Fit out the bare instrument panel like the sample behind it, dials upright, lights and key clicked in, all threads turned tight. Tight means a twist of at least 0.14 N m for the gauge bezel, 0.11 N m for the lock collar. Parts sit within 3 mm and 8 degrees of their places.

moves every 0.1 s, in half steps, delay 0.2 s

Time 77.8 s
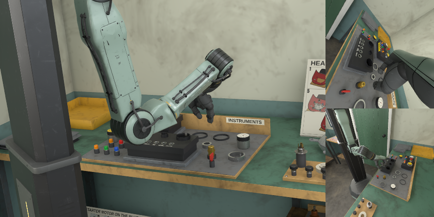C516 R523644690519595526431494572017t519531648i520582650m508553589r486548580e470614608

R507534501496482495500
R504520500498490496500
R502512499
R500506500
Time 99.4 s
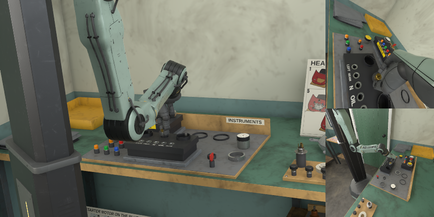C516 R486657715500600500490500600016t520532648i521580649m508554576r487551567e460615609

R501502502499558498500
R501502502501558497500
R500502500502558499500
R501502502500558500500
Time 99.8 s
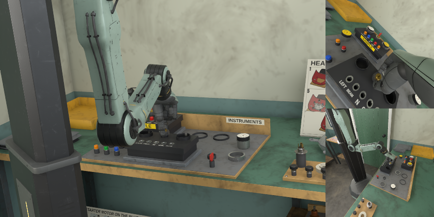C516 R486657715500600499529501596016t520532648i521580649m508554576r487551567e457615604

R501502502499558498500
R501502502499560498500
R501502502500562500500t503518495i502484496
R500502500500568500500
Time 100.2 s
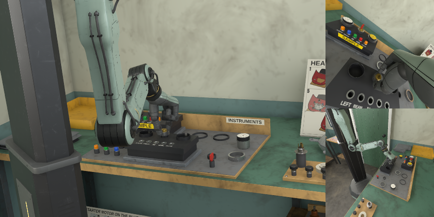C516 R486657715500600500568500574016t520532648i521580649m508554576r487551567e456615607

R501502502499572498500
R501502502497576499500
R503502501498582501500
R501502502498584501500t501514497i502488497
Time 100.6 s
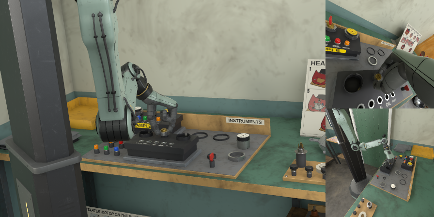C516 R486657715500600501596500530016t521532648i520580649m508554576r487551567e455613619

R501502502497572499500t500505499i500496499
R502502499497556499500t501500500i500501500
R502502499498532501500t501500500
Rt501500500i500501500
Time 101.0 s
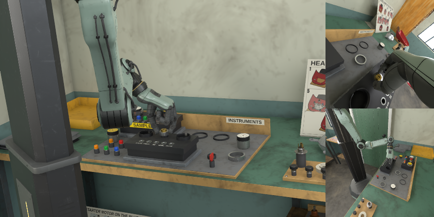C516 R486657715501600500596499473017t519531648i520580649m508554576r487551567e455608635

R500500500498502501500t501500500i500501500
Rt501498500i500503500
R500500500t501497500
hold
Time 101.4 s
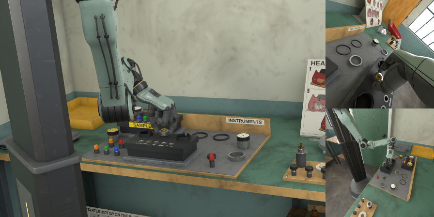C516 R486657715500600500593499464020t520528649i520582650m508554576r487551567e455608637

R500500500500496500500m500499503r500499502
R500500500501476502500t499499500i499502500m500499507r500499506
R500500500501454502500m500498509r500497508
R501500497500432500500m500500507r500498508
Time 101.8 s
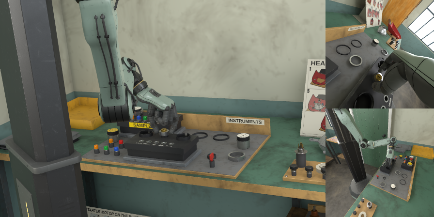C516 R486657715500600500596500472023t521526649i520585650m508553580r487550570e455609634

R499500498502418499500m500500503r500499506
R500500500502418499500m499500503r500500504
R502500499502424499500m499500503
R500500500502428499500
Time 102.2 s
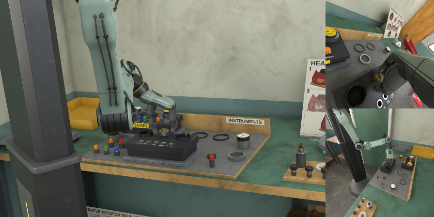C516 R486657715500600499596500528024t520526649i519586650m508552586r487548578e456613618

R500500500502432499500m500501502
R500500500501436502500
R502502499501440502500
R502500499503440501500
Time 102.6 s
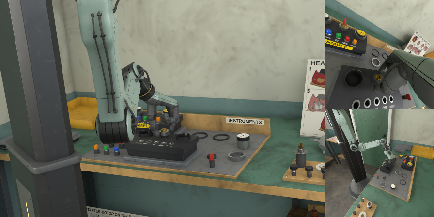C516 R486657715500600499569501572025t520526649i519587650m508552589r487548579e456615607

R500500500502442499500
R501500502500444500500
R500500500501444502500
R500500500501442502500
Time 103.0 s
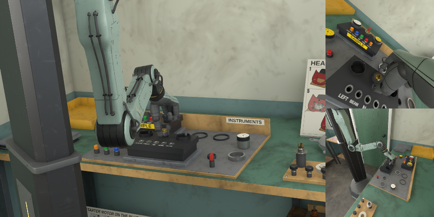C516 R486657715501600499531500595025t520526649i519587650m508552589r487548579e457615605

R500500500500440500500
R502500499500440500500
R502500499500438500500
R501500502498432501500
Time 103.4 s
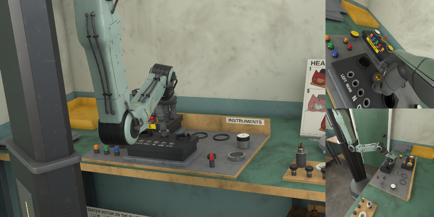C516 R486657715501600500492500600025t520526649i519587650m508552589r487548579e460615609

R501502502498428501500
R500502500498424501500
R500500500498420501500
R500500500498416501500
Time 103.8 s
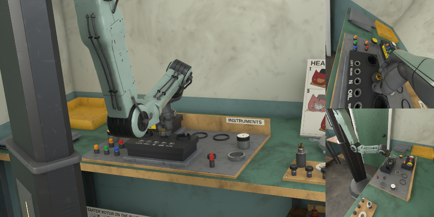C516 R486657716501600500443500582025t520526649i519587650m508552589r487548579e468612621

R500500500498410501500
R500500500498414501500t499503500i500498500
R500498500497428499500t500505500i501495500
R499498498497450499500t500505500i501492500
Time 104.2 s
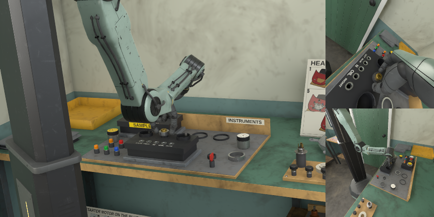C516 R486657716500600501403500522024t520526649i519586650m508552589r487548579e477605638

R499498498497476499500t500504500i500496500
R499500498498504501500t500504500i500502500
R501502497498532501500t500505499i500495499
R501502497500556500500t501512497i502488497m500500496r500500497
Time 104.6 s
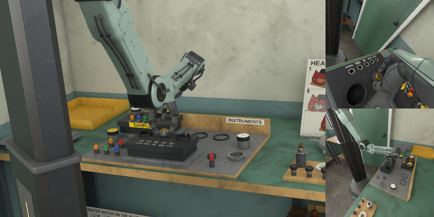C516 R486657716500600500400500502018t520530649i520583650m508552589r487548579e478602644

R500500500500576500500t502518495i503481495r500500496
R500500500500590500500m500500496
R499500498502592499500t502517495m500500496r500500497
R499500498502588499500t503518495i502483496m500500496r500500497
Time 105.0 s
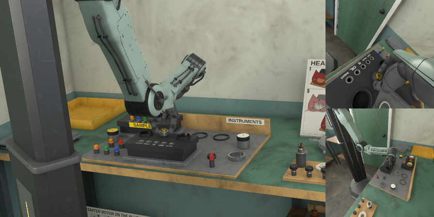C516 R486657716500600499411500545015t519533648i521581649m508553586r487548576e473608630

R500500500502582499500m500500496r500500497
R500500500502576499500m500500496r500501497
R500500500502572499500m500500496r500501497
R500500500499566498500
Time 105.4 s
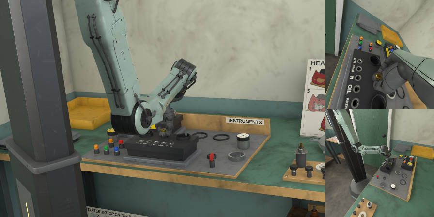C516 R486657715500600500462500593015t519532648i521580650m508553580r487549572e464614614

R500500500499560498500m500501497r500501497
R500500500502560499500
R500500500502558499500
R498500501499556498500r500502499
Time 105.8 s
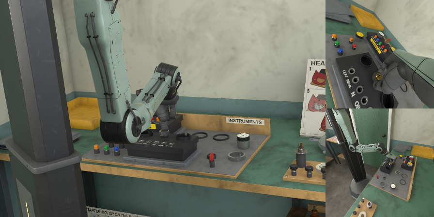C516 R487657715499600500510500599016t519532648i521580650m508554576r487550568e458615606

R498500501499556498500
R500500500499558498500
R500500500500560500500
R500500500500560500500
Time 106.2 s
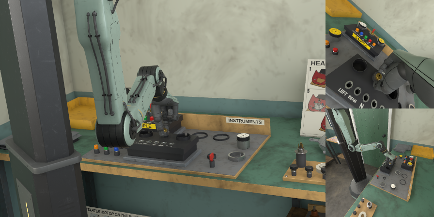C516 R486657715500600500551500586016t519532648i521580650m508554576r487552567e456615604

R501500502499560498500
R501500502499564498500
R501500502498568501500
R501502502498572501500
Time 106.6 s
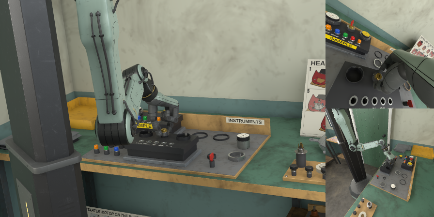C516 R486657715500600500581500558016t519532648i521580650m508554576r487552567e456615610

R501500502498580501500
R501500502498584501500t504516496i501487496
R501502502498576501500t502507499i501494499
R501500502498562501500t501500500i500501500
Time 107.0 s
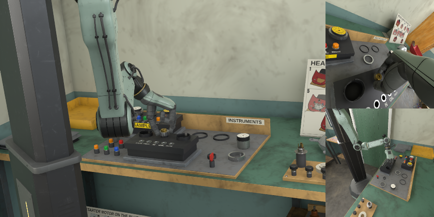C516 R486658715500600501600500505016t518532648i521580650m508554576r487552567e455611626

R500500500498538501500t500499500
Ri500501500
Rt501500500
R499500498498500501500t501498500i500502500
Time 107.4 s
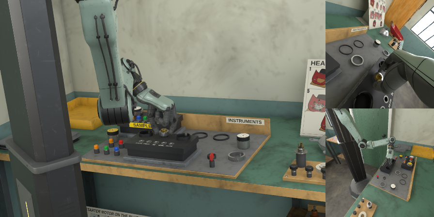C516 R486658715501600501594500467019t518529649i521581650m508554576r487552567e455608635

Rt501496500i500504500
hold
R500500500498498501500m500499504r500498504
R500500500500480500500i499501500m500500507r500499506
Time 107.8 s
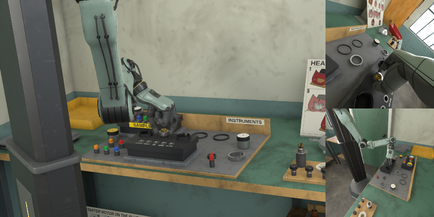C516 R486658715500600500594500467023t519527649i521584650m508554576r487552567e455608635

R502500499500458500500i499501500m500500507r500499506
R502500499500436500500m500500507r500499506
R500500500500422500500m500499506r500498505
R499500498500418500500r500498505
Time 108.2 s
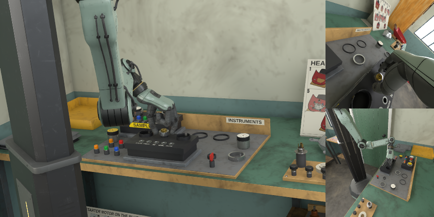C516 R486658715500600499599500488025t519525648i520586650m508553583r487551574e455611627

R502498499503422501500m500500503
R502500499503428501500
R500500500502432499500
R500500500502438499500
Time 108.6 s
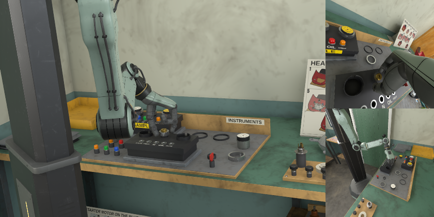C516 R486658715500600499589501546025t519525648i520586650m508552588r487548579e456614612

R500498500503442501500
R501498502503442501500
R503500501501442502500
R502500499500442500500
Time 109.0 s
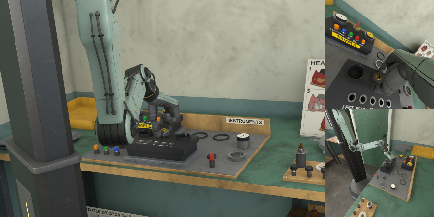C516 R486657715500600500552500585025t519525648i520586650m508552589r487548579e456615605

R500500500500444500500
R500500500501444502500
R500500500501442502500
R501500502500442500500
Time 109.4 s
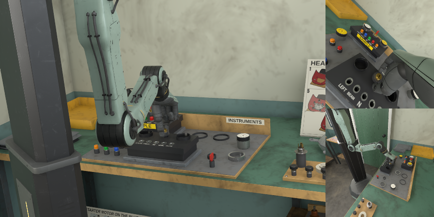C516 R486658715500600499517501599025t519525648i520586650m508552589r487548579e458615606

R501500502500438500500
R500500500500434500500
R500500500498430501500
R500500500498424501500
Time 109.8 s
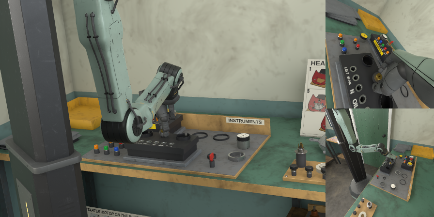C516 R486658716500600500470500596025t519525648i520586650m508552589r487548579e463614613

R502500499498418501500
R500500500498414501500
R500500500498410501500
R500500500498410501500t501502500i500498500
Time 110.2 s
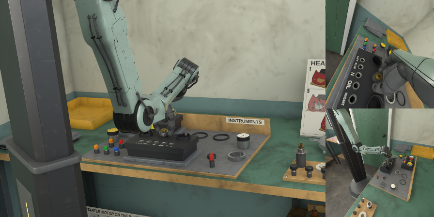C516 R486658716500600501417500555025t519525648i520586650m508552589r487548579e472609628

R500500500497424499500t500506500i500495500
R500498500497446499500t501509500i501492500
R499498498497474499500t500504500i500495500
R499500498498502501500t500499500i500499500
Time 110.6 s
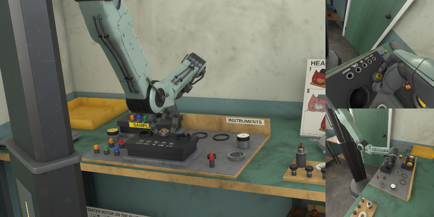C516 R486658716500600501400500506020t519529649i520584650m508552589r487548579e478602643

R499500498498528501500t500506498i501492498m500500499r500500499
R501500497499552498500t501515496i502486496m500500496r500500496
R502502499499576498500t502519495i503482495
R502500499500590500500m500500496r500500496
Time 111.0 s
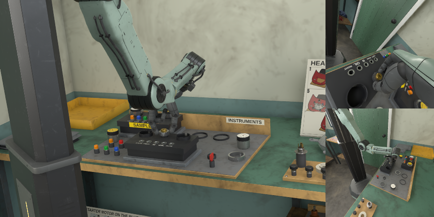C516 R486658716500600500402500520016t518531648i520581650m508552588r487548578e477604639

R499500498502592499500t503518496m500500496r500500497
R499500498502588499500m500500496r500500497
R500500500502582499500t504518496m500500496r500501497
R500500500502576499500
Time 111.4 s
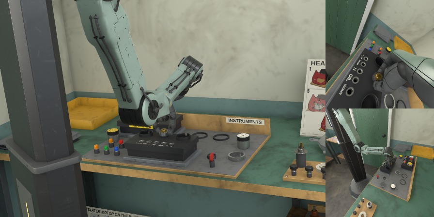C516 R486658715500600499436501577015t518532648i521581650m508553582r487548573e468612622

R500500500502572499500m500500496r500501497
R500500500502566499500
R500500500501562497500t504518495m500501497r500501497
R500500500501560497500
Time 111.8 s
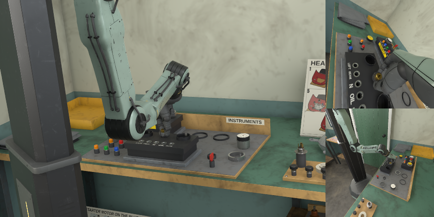C516 R486658715499600499480500598016t519532648i521580650m508553578r487549570e460615610

R498500501501558497500
R498500501500558500500r500502499
R500500500500558500500
R500500500499558498500
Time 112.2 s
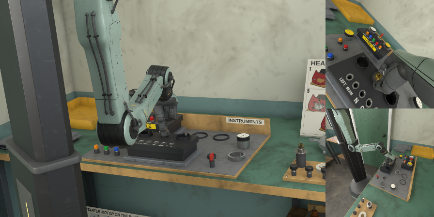C516 R486658715499600500530500595016t519532648i521580650m508554576r487551568e457615604

R498500501499558498500
R499500503499560498500
R501500502499560498500
R501500502500564500500
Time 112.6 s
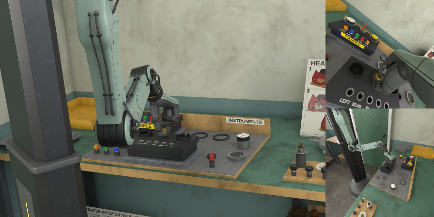C516 R486658715500600500564500577016t519532648i521580650m508554576r487552567e456615606

R499500503500570500500
R499500503499572498500
R501500502497578499500
R501500502498584501500t504517496i502485496
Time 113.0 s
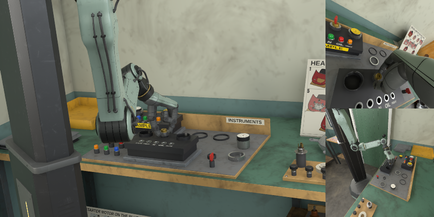C516 R486658715500600501593500536016t519532648i521580650m508554576r487552567e456614616

R501500502497578499500t502508499i501493499
R501500502497564499500t500500499i500501500
R501500502498540501500t500499500
R500500500498516501500i500501500
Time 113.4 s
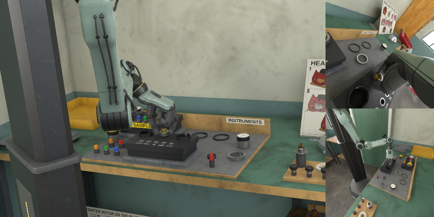C516 R486658715500600500598500479017t519531648i521580650m508554576r487552567e455609633

Rt501500500i500501500
Rt501499500i500502500
R500500500t501497500i500503500
Rt500497500
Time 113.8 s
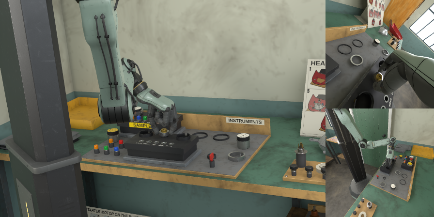C516 R486658715500600500594500467020t519529648i521583650m508554576r487552567e455608636

R502500499500484500500i499502500m500499504r500498503
R502500499500460500500m500499508r500497507
R499500498500438500500i499501500m500498509r500497508
R499498498500422500500m500500507r500498507
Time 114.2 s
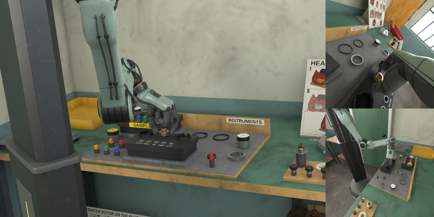C516 R486658715500600499597500476023t519526648i520585650m508553578r487551569e455610631

R500500500502418499500m500500505r500499505
R503500501503422501500i500501500r500500504
R502500499503426501500m500501502
R500500500502432499500
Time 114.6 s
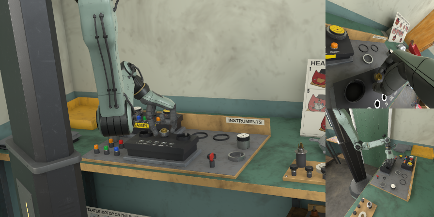C516 R486658715500600499592501539024t519526648i520586650m508552588r487548578e456614615

R500500500502438499500m500500501
R500498500503440501500
R500498500501442502500
R501500502500444500500
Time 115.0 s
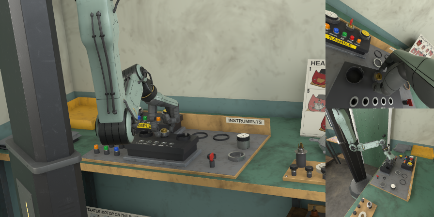C516 R486658715500600499567500575024t519526648i520587650m508552589r487548580e456615606

R503500501502444499500
R502500499503442501500
R500500500501442502500
R500500500500442500500
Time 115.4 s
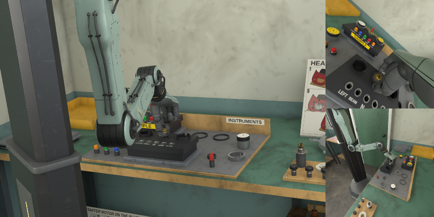C516 R486658715500600500523500597024t519526648i520587650m508552589r487548580e457615604

R500500500500442500500
R500500500498440501500
R500500500498434501500
R500500500498430501500
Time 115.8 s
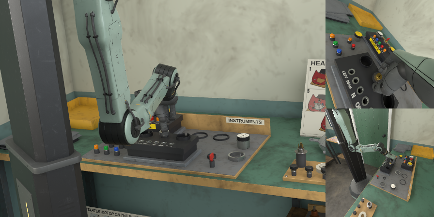C516 R486658715501600500478500598024t519526648i520587650m508552589r487548580e461614610

R501500502498426501500
R503500501498420501500
R500500500498412501500
R500500500498408501500
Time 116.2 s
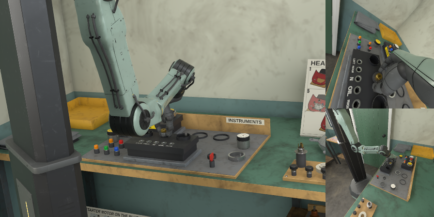C516 R486658716501600500429500570024t519526648i520587650m508552589r487548580e469611624

R500500500498410501500t500501500i499499500
R500500500498424501500t500505500i500495500
R497498499497444499500t500508500i500492500
R499498498497472499500t501500500i500499500
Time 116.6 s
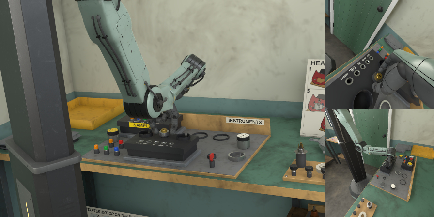C516 R486658716500600501401500512022t519527648i519586650m508552589r487548580e478603641

R499500498497498499500t501507498i501492498m500500499r500500499
R500500500500526500500t502519495i503481495m500500496r500500496
R500500500500550500500t503530491i505471491
R502500499500572500500i505473491m500500496r500500496
